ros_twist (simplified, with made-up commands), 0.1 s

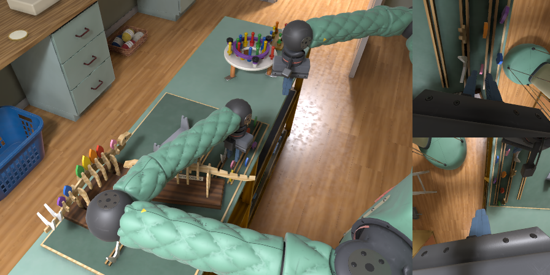R 597 -181 275, 0 0 -100, 77 63 0, 0. L 624 23 76, 0 1 -100, -98 -22 0, 20. Camera 77 653 1069, 50 -46 -73, -67 -74 0

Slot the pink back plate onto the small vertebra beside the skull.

right_twist: {linear: {x: 0.000, y: 0.000, z: 0.000}, angular: {x: 0.00, y: 0.00, z: 0.00}}
right_gripper: {position: 0.000}
left_twist: {linear: {x: -0.003, y: 0.002, z: -0.046}, angular: {x: 0.00, y: 0.00, z: 0.00}}
left_gripper: {position: 0.020}
